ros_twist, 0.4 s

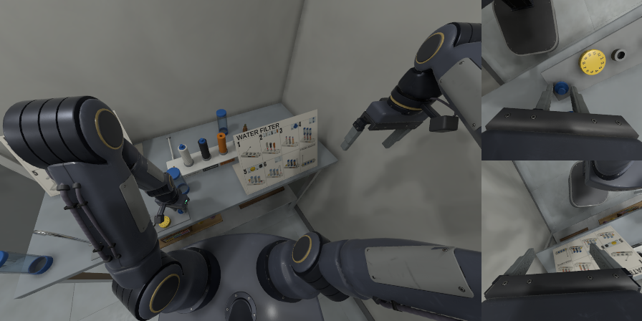R 316 -372 394, 0 0 -100, 0 100 0, 110. L 308 238 36, -1 0 -100, 24 97 0, 34. Base. Camera 46 -6 720, 59 -4 -80, -7 -100 0

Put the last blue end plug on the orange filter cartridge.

right_twist: {linear: {x: -0.001, y: 0.000, z: 0.000}, angular: {x: 0.00, y: 0.00, z: 0.00}}
right_gripper: {position: 0.110}
left_twist: {linear: {x: -0.001, y: 0.000, z: -0.004}, angular: {x: 0.00, y: 0.00, z: 0.00}}
left_gripper: {position: 0.000}
cmd_vel: {linear: {x: 0.000, y: 0.000}, angular: {z: 0.000}}
